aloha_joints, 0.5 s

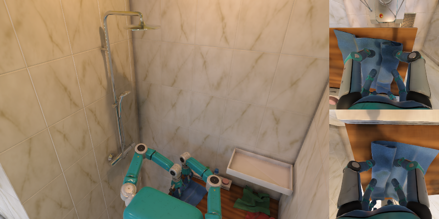R joints 100 10 -71 58 -90 98 24, 492 47 69, 0 -9 -100, -71 -70 6, 55, tips 0 -34 123, 35 0 123, 0 34 123, -34 0 123. L joints 104 44 -83 121 -80 72 -129, 346 55 67, 0 -11 -99, -70 71 -8, 56, tips 0 35 123, 34 0 123, 0 -34 123, -34 0 123. Torso joints 331. Base. Camera -615 -357 1357, 77 42 -49, 47 -88 0
[1.811, 0.770, -1.445, 2.104, -1.389, 1.257, -2.252, 0.44, 0.000, 0.035, 0.123, 0.034, 0.000, 0.123, 0.000, -0.034, 0.123, -0.034, 0.000, 0.123, 1.751, 0.168, -1.235, 1.019, -1.575, 1.703, 0.414, 0.44, 0.000, -0.034, 0.123, 0.035, 0.000, 0.123, 0.000, 0.034, 0.123, -0.034, 0.000, 0.123, 0.331, 0.000, 0.000, 0.000]

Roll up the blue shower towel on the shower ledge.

[1.780, 0.806, -1.452, 2.130, -1.416, 1.234, -2.266, 0.35, 0.000, 0.028, 0.122, 0.028, 0.000, 0.122, 0.000, -0.026, 0.122, -0.028, 0.000, 0.122, 1.756, 0.123, -1.252, 0.957, -1.583, 1.701, 0.394, 0.36, 0.000, -0.028, 0.122, 0.028, 0.000, 0.122, 0.000, 0.027, 0.122, -0.027, 0.000, 0.122, 0.331, 0.000, 0.000, 0.000]
